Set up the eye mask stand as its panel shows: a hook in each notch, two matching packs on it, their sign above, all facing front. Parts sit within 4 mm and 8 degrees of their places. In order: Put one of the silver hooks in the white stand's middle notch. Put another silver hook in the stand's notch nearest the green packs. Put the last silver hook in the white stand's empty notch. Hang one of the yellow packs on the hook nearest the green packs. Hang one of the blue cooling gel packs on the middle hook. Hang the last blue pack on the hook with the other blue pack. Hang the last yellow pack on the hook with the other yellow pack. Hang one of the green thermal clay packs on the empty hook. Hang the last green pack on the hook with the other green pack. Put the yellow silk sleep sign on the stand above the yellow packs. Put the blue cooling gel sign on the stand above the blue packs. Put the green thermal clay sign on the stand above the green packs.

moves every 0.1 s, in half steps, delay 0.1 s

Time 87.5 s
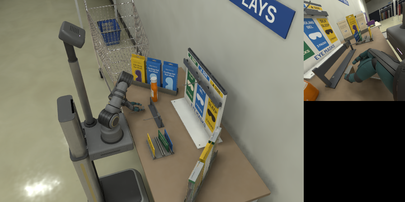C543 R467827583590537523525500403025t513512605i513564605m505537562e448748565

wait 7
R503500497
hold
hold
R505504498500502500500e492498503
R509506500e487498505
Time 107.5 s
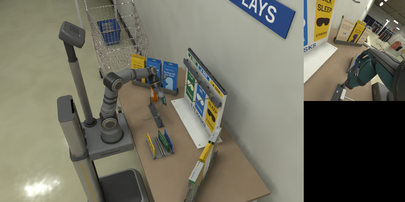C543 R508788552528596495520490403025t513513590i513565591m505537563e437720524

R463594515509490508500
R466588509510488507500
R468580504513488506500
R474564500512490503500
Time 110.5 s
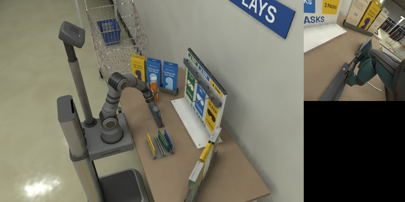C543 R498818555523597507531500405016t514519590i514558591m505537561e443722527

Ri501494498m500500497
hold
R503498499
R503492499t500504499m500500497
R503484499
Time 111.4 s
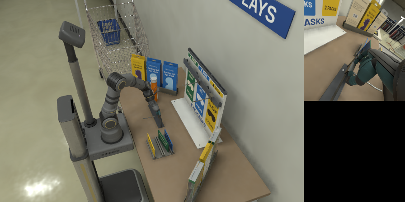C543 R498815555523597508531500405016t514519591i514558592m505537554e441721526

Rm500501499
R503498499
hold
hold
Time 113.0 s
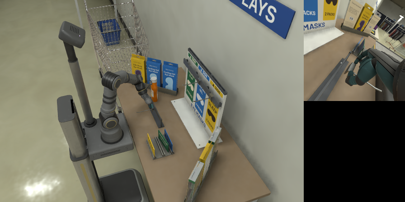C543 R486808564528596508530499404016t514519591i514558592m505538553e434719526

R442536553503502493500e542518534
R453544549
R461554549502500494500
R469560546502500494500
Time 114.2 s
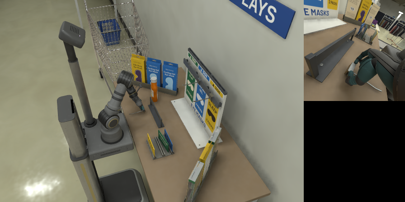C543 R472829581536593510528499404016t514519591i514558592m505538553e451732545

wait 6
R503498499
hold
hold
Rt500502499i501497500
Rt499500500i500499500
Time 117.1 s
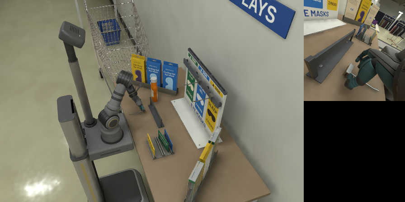C543 R471827581536593510528500404027t513512591i513567592m505536562e450731544

R500494500
hold
hold
hold
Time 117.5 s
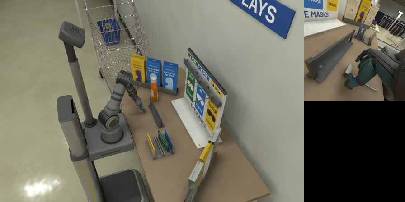C543 R471826581536593510528500404027t513512591i513567592m505536562e449730544

hold
Rt501499502i499503504
Rt501493509i498510510
Rt502485512i499517512
Rt501480510i501518508
Rt501484505
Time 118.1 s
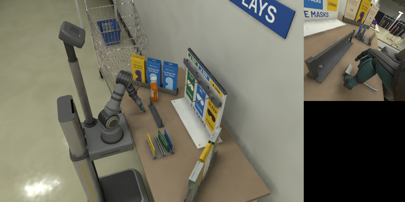C543 R471826581536593510528500404043t514503601i511581603m505536562e449730544

Rt499492501i501505500
Rt498497499
hold
R501500498501500498500t499503501i500498501
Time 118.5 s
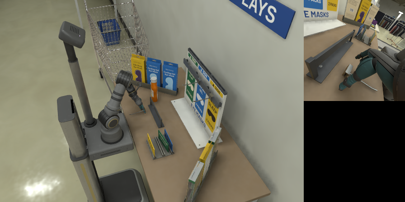C543 R471826581536593510528500404060t513490603i513589604m505536562e449730544

R499500497501500494500t500509501i500492501
R497500497504500486500t500513501i500489501
R495500496507500475500t500512500i500488501
R494502498511500464500t500510499i500488500
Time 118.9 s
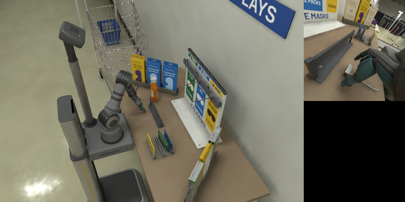C543 R471826581540591511528499404045t513500605i513580605m505536562e449730544

R491504496515500456500t500510500i500488500
R491504496514500454500t500505500i500495500
R491504496514500452500t500503500
R493506497514500452500i500499500
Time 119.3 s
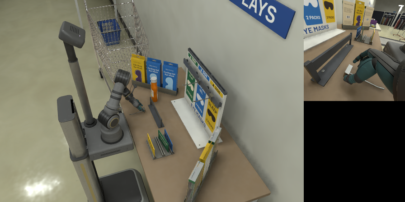C543 R470826581560578517527499404030t513510605i513569605m505536562e446731548

R493506497514500452500t500504500i500494500m500500499
R493506497514500452500t500501500i500498500m500500501
R493506497514500452500t500503500i500497500m500501500
R493506497515500454500t500501500i500501500m500500501
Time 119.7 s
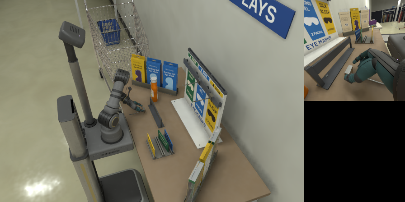C543 R469826581579558522527499404027t513512604i513566605m505536562e444736556

R494506498512500462500t499500500
R497504497511500470500t500499500
hold
R499500497
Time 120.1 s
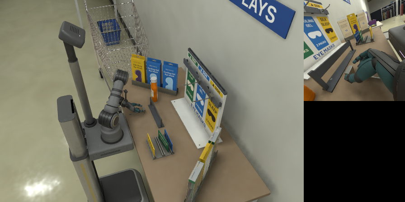C543 R468827581589538525527500404027t513512604i513566605m505536563e441742564

hold
hold
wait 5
R505502498
R509506500
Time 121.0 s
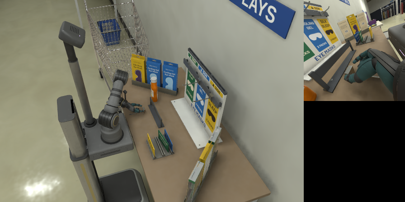C543 R468827581590536525527500404027t513512604i513566605m505536563e441743565

R515510500501502498500
R519514502
R517514501
R515510500501500498500
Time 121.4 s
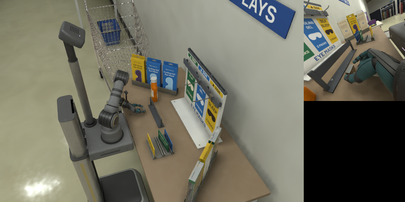C543 R470828581590535525526500404027t513512604i513566605m505536563e441745566

R509506500
hold
hold
Rt500503500i500497500
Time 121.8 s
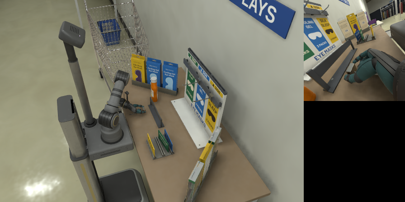C543 R471829581590535525527500404027t513512604i513566605m505536563e442746566

Rt500505500i500495500
Rt500505500i500495500
Rt500505500i500495500
Rt500504500i500495500
Rt500504500i500495500
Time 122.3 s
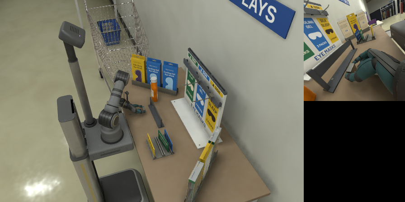C543 R471829581590535525527500404020t513516604i513561605m505536563e442746566

Rt500504500i500495500
Rt500504500i500494500
Ri500496499m500500499
Rt500510498i501490497m500500498
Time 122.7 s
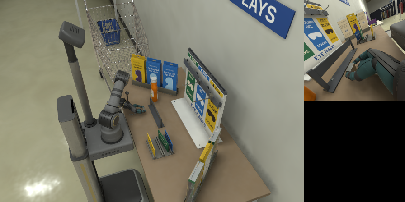C543 R471829581590535525527500404016t513519605i513558606m505536563e442746566

Rt501516496i502485495m500500497
Rt501517495i502485495
Rt501518495i502484495m500500497
Rm500500497
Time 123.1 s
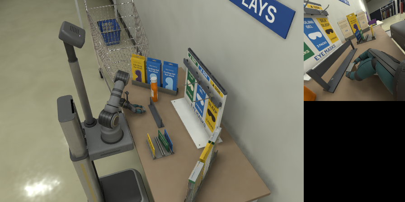C543 R471829581590535525527500404013t513520604i513556605m505536560e442746566

hold
Ri503484495m500500497
hold
hold
Rm500500498
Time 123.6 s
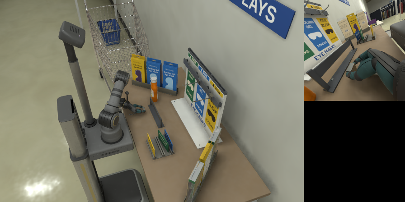C543 R471829581590535525527500404013t513521604i513555605m505537556e442746566

hold
hold
Rt502516495m500501498
hold
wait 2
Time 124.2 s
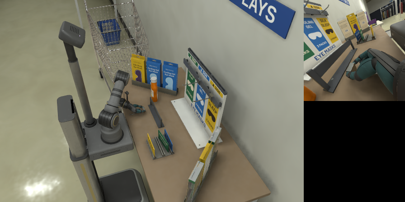C543 R471829581590535525527500404013t513521604i513556605m505537553e442746566

hold
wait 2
R503488497499500502500
R503476497
R502452496498500506500
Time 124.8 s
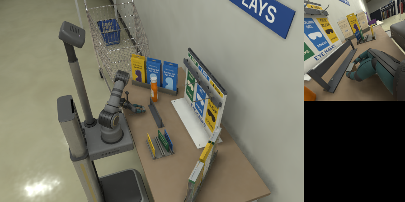C543 R471829581590535525527500404013t513521604i513556605m505538553e442746566

R502434494499498508500
R502418494498498510500
R505412493498500510500
R509408495497500512500
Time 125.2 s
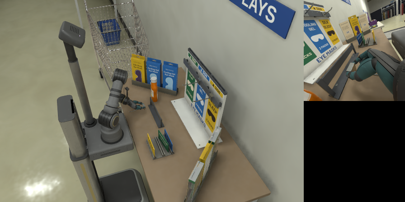C543 R472818581588539525527500404013t513521604i513556605m505538553e441737559

R516406494497500512500
R532406488497498512500
R548408484495498511500
R570414478495498511500
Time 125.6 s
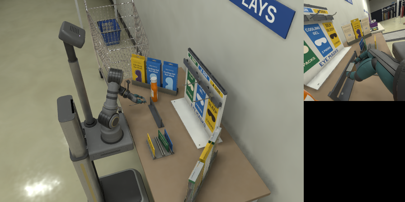C543 R474804580585546525528501404013t513521604i513556605m505538553e436726545

R587420475495500511500
R600426471498500510500t503516496
R607432470498500510500
R611434470498498510500
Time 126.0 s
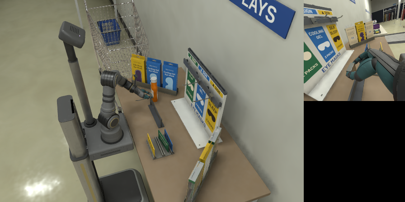C543 R488791576582552524528500404013t513521604i513556605m505538553e431720531

R611434470498498510500
R603438473498498510500
R592444474497498507500
R572456481498498506500
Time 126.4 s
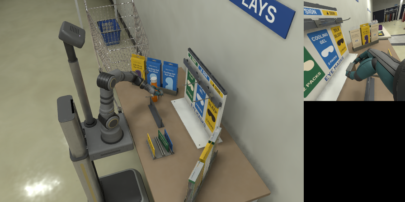C543 R505781571579557524529501404013t514521604i513555605m505538553e428719525

R550470485498500504500
R528482490
hold
hold
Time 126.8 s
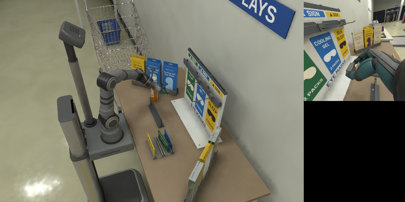C543 R513776569577559524529501404013t514521604i513555605m505538553e428718524

hold
R503500499
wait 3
B500501500
B500509500
B500524500
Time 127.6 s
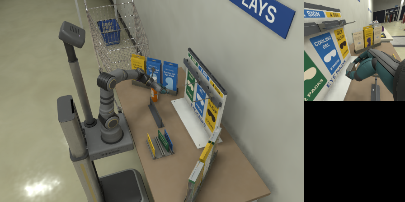C543 R513776569577559524529501404013t514521604i513555605m505538553e428718524

B499540500
B499551500
Rt500516496 B499555500
B500552500
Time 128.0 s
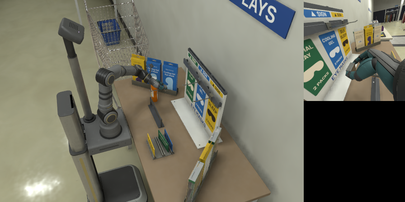C543 R509776582577559524529501404013t514521604i513555605m505538553e424718537

B500541500
B500526500
hold
hold
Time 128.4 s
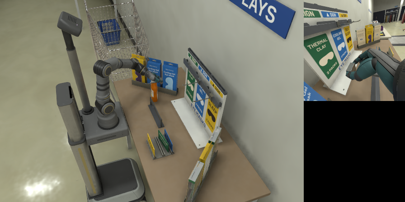C543 R503776600577559523529500404013t513521604i513555605m505538553e418718554

hold
hold
hold
hold
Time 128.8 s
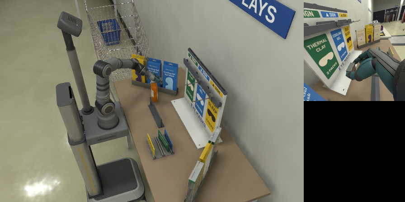C543 R503776599577559523529501404013t513521604i513555605m505538553e418718554

hold
R508492497
R518480495
R534460491
R549440487
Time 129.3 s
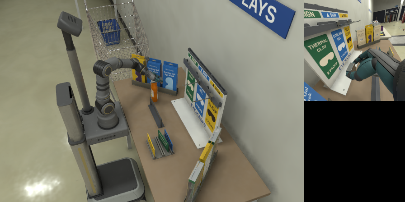C543 R504775599577559524529501404013t513521604i513555605m505538553e418718554

R564422484
R573408482
R579402480499498497500
R581400479
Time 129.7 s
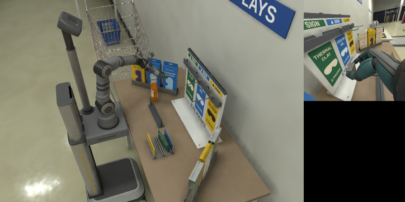C543 R513764597577559523529501404013t513521604i513555605m505538553e419718553

R581402479
R582404481
R585412485
R585424489
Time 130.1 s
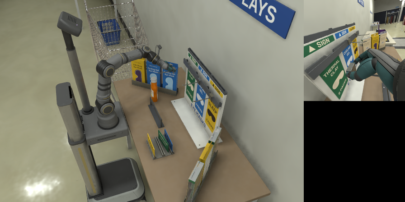C543 R526748594577559524529500404013t513521604i513555605m505538553e423719554

R585440495500500496500
R582456501
R567472505
R552484505
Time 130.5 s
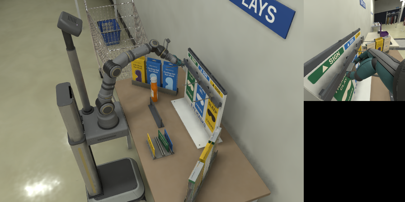C543 R539738593578558524529500404013t513521604i513555605m505538553e433722558

hold
hold
R504498500
Rt503516495
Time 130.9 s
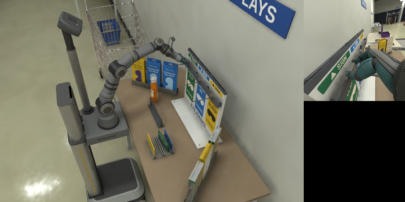C543 R546736594578558523529499404013t513521604i513555605m505538553e438725561

hold
R501500498
R501500498
hold
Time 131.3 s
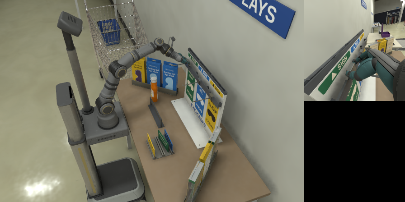C543 R546736594578557524529499404013t515521604i513555605m505538553e439725561

Rt500516496
hold
hold
R506504501501498503500
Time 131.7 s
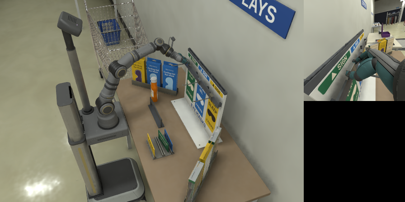C543 R546736594578557524529499404013t514521604i513555605m505538553e439725561

R512508503502498505500
R514514502
R513516501
R506514501
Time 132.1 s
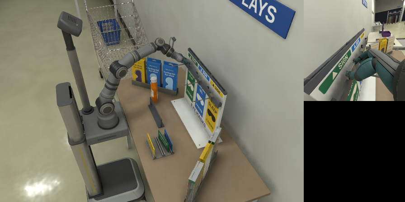C543 R547737594577559525530501405013t514521604i513555605m505538553e440726561

hold
hold
hold
hold
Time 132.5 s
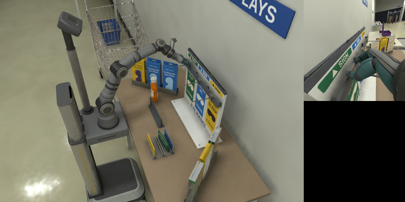C543 R548739595577559525530501405013t514521604i513555605m505538553e440726561

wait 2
R503500499
R504500500498498499500
R505504498
R505506498
R503508499
R503508499
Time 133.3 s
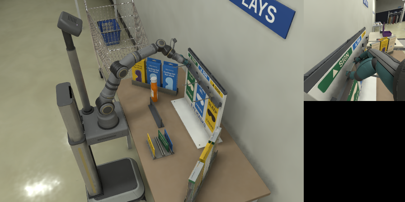C543 R548739595577559525531500405013t514521604i513555605m505538553e441726561

R500508500
R501508498
hold
hold
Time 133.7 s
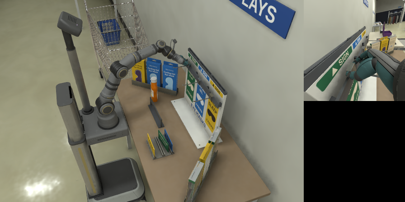C543 R549741595577559525531500405013t514521604i513555605m505538553e440726561

Rt500514496i501487496
Rt500509498i501492498
Rt499507499i500493499
Rt500509498i501491498
